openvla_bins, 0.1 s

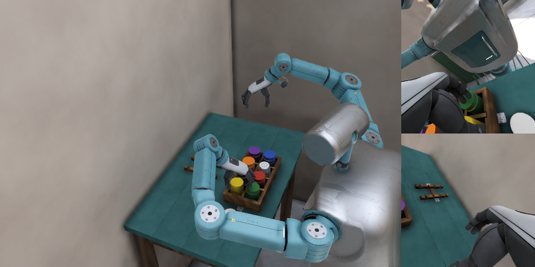R 250 -128 1672, 7 78 62, -100 1 10, 70, tips 15 4 124, 21 89 126, 4 90 125. L 143 195 1407, 10 77 63, -100 8 5, 56, tips 15 -11 124, 22 -82 125, 4 -82 125. Base. Camera 2004, -8 -78 -62

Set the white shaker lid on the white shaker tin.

128 128 128 128 128 128 186 128 128 128 128 128 128 128 128 128 122 143 128 128 134 134 148 128 128 128 128 128 128 128 128 128 128 128 128
